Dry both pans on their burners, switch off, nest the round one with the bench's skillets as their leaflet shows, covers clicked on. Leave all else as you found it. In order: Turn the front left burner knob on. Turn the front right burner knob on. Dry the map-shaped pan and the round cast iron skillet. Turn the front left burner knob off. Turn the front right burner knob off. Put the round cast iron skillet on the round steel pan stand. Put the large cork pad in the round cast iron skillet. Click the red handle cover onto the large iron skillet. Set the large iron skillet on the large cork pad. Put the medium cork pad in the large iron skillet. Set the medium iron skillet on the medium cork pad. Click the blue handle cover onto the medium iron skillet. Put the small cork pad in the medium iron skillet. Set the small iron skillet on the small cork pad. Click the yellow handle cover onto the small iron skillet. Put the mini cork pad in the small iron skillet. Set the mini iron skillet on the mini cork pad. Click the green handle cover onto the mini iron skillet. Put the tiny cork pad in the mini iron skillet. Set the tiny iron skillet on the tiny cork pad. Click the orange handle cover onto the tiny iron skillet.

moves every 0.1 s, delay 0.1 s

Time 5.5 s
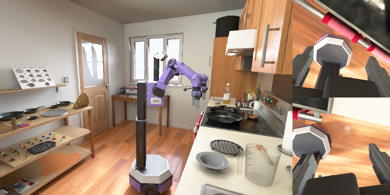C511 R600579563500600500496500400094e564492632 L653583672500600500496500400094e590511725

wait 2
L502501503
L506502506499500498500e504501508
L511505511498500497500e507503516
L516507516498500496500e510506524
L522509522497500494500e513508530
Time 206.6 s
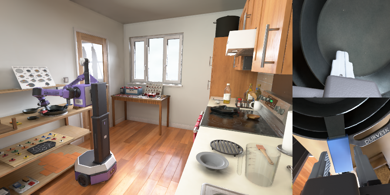C511 R247621757500600500434500575044e290528818 L203632720524594524596481480000e233561637

R499482500500501500500 L500499499
R500473503500503500500e512490505 L500486499
R502471507500506500500 L500467499e504490495
R504475513500511499500 L497455501500499502500
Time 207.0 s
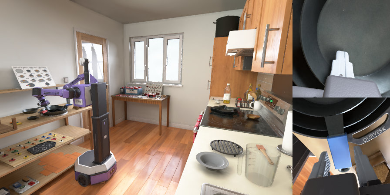C511 R246616757499600500436500576044e293525819 L203631720524594524596480480000e234560637

R507480518500515500500 L493456504499498505500
R508485523500518500500 L486467508497496509500
R508488525500520500500 L477482512495494513500
R508490527500521499500 L470494514493492517500
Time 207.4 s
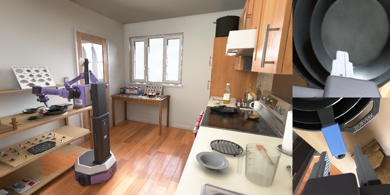C511 R248609763499600500448500586044e300522822 L201618721518596523597486483000e234555638

R509491527500522499500 L465502516493491520500e492492521
R510491527500522499500e524493513 L462506517493490522500
R510491527500522500500e524494513 L462508518493490522500
R509491528500522500500e525494512 L461508518492490523500
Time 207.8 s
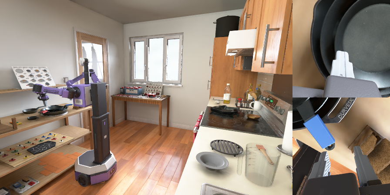C511 R251607770500600500467500594044e305519825 L191618725499598517600502491000e232553643

R509491528500523500500e525494511 L461508518492490523500
R509492528500523499500e525494509 L461508518492490523500
R509492527500522499500e525495509 L461508517493491522500
R509491527500522500500e525495508 L461509517494492520500
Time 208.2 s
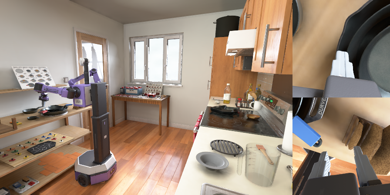C511 R254604779500600499491501600044e314517829 L179621731475597507597525501000e229551653

R509491527501522500500e525496508 L461510518495493518500
R509491527501522500500 L461512518496494514500
R509491528501522499500 L460514519497496510500
R510491528500522499500 L459517519
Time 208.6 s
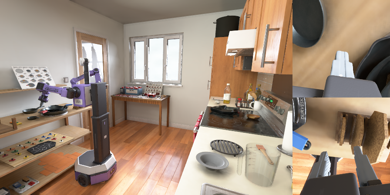C511 R256601787499600500515500599044e321516832 L167624736457590499590543506000e227552665

R510491527500522500500e524501508 L459519519499499504500
R508493522500519500500e520504509 L466516516
R505495515 L478511510
hold
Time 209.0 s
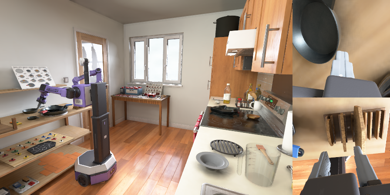C511 R260598796499600500540501592044e330517835 L154629743452588496587548507000e226559679

hold
hold
hold
hold
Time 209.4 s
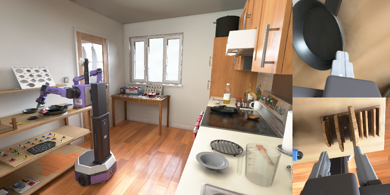C511 R260598797500600500542500591044e331517835 L152630743451587496587549507000e226560680

hold
L500500500
R501500499
hold
hold
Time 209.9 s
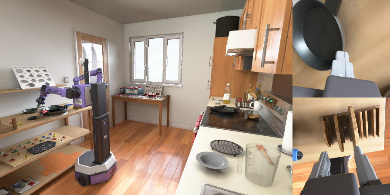C511 R260598798500600500542500591044e331517835 L152630743451587496587549507000e226560680

R501500500
hold
hold
R506508511501500500486e504513514 L500500500500500500525
R510517522501500499500e509522522
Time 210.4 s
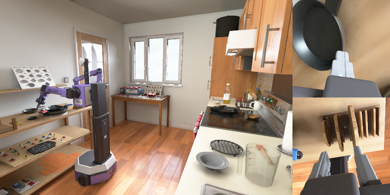C511 R260598798500600500542500591044e331517835 L152630743451587496587549507000e227560680

R512526526501499499500e508524523
R510531522501499499500e504520518
R506532513e498514512
R503531505e493511507
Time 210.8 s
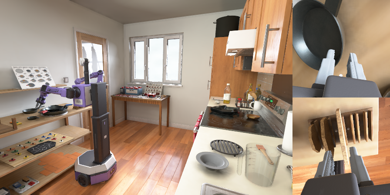C511 R263606805501600501542499591030e333523841 L152630744451587496587549507025e227560680

R501523501
hold
hold
hold
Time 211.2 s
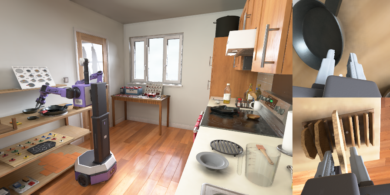C511 R264613806501600501542499591030e331526843 L152630743451587496587549507025e226560680

hold
R500500500
R500500500500500500470
hold
hold
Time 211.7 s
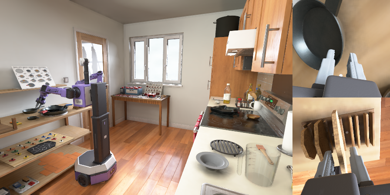C511 R264613805501600501542499591007e331526843 L152630743451587496587549507025e227560680

hold
R500497500 L500500500500500499500
R500479501 L498504500500500498500
R500459501e515491496 L496509500500500495500
R500442500e518495499 L494513500501500494500
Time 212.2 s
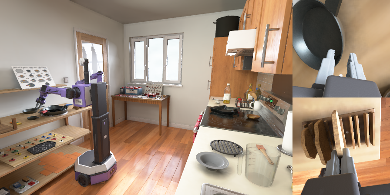C511 R264611805501600501542499591007e332526843 L152631743452588496587548507025e227561680

R501435499e515502503 L494515500501500493500
R499436498499500500500e509506505 L493516500501500493500
R495441494497500501500e503508506 L493516499501500493500
R487455486493500503500e494509506 L493516499501500493500
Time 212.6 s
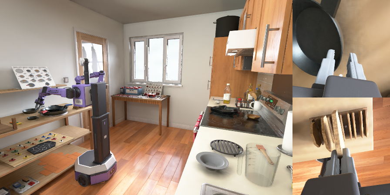C511 R264593805500600501542499591007e337525843 L150635743459591496591542508025e227565684

R479471476488500505500e487508505 L493515499501500493500
R471487467484500507500e482508504 L495511499
R466497461481500509500e480509504 L498507500
R463504458479501510500
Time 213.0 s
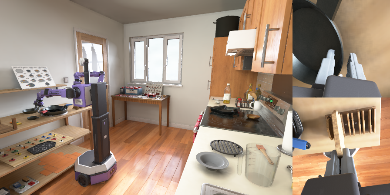C511 R259582799496600491541510590007e334527845 L148640743466594497594535508025e228571690

R462507456478501511500 L500501500
R461510455477501511500
R461512454477500511500
R462515454478500511500
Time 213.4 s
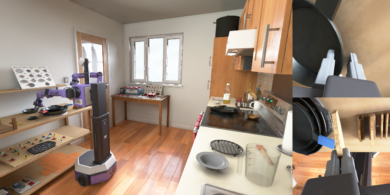C511 R245584784485593467539537584007e325531845 L148640743466594497594534508025e228572691

R464517455479500510500
R469520455480501510500
R472523456481501510500
R476526457481501509500
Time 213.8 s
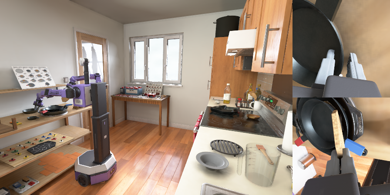C511 R234589770476582448535558574007e316536845 L148640743466594497594534508025e228572691

R478529457482500509500
R480531457483500508500e470531499
R481532457483501508500
R481533456483501508500
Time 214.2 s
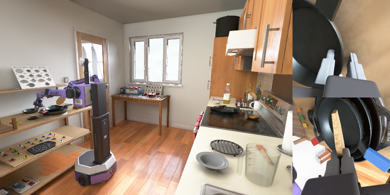C511 R227598757469568434529573562007e307544845 L148640743466594497594534508025e228572691

R481533457484501508500
R482532461486501507500
R485530466490501505500
R488528472
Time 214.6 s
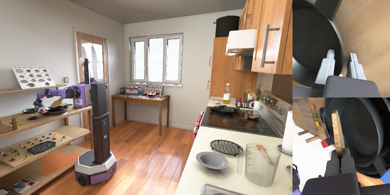C511 R222607745465556425524583550007e299553843 L148640743466594497594534508025e228572691

R491525477497500502500
R493522484
R496518490
R498512496
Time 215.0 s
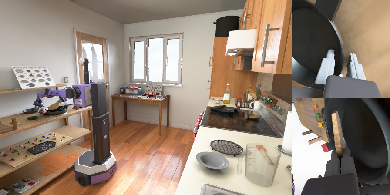C511 R218616737463550422522586546007e292561838 L148640743466594497594534508025e228572691

hold
hold
hold
hold
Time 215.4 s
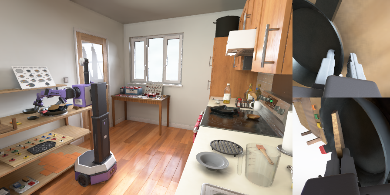C511 R218618737463550422521586545007e291562838 L148640743466594497594534508025e228572691

R500500500500500500521 L500500500500500500475
hold
hold
hold
R501502502502500499500 L501496499
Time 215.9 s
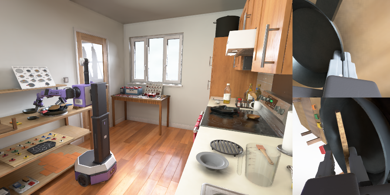C511 R218618736463550422521586545028e291562838 L147640743465594497593535508005e228572690

R503505506506500497500 L502489499500501499500
R505508510510500495500 L507483495500503499500
R507510513512500494500 L515478489500507500500
R509507515512500495500 L523475483500511501500e491472448
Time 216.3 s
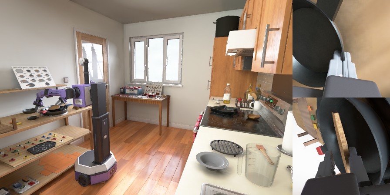C511 R219620738465556425524583551028e291556837 L149639742468595497594532506005e227569686

R509502514510500496500e504478497 L528474478501513502500e493472438
R509495514 L532471476501516502500e498475435
R508489514504500498500 L531470475501518502500e502478438
R507479515 L528468475501521502500e506481441
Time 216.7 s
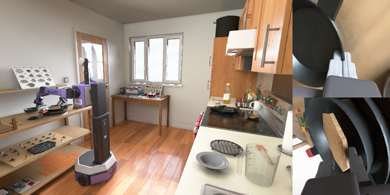C511 R221621742467564431527577558028e292551836 L156633737468595501595532495005e226562672

R508469515 L525467474501522502500
R509461515 L523467474501524502500
R509456515 L522466474501524502500
R508461512 L518471478502521502500
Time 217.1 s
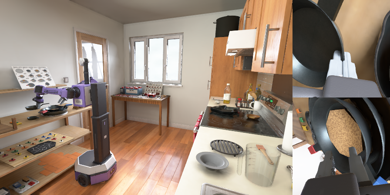C511 R223613747468566432528575559028e297547839 L164625728469595509591532473005e228557655

R505474508 L512479486
R503487504 L506487494
hold
L500494500501501502500
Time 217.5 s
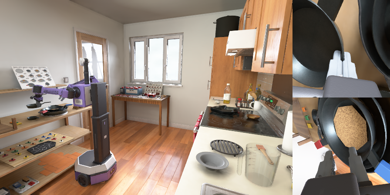C511 R224604750468566432528575559028e302543841 L168619723472595515585532457005e230556646

L500495500502501503500
R502499500 L501495500
L501495500
L501496500502500503500
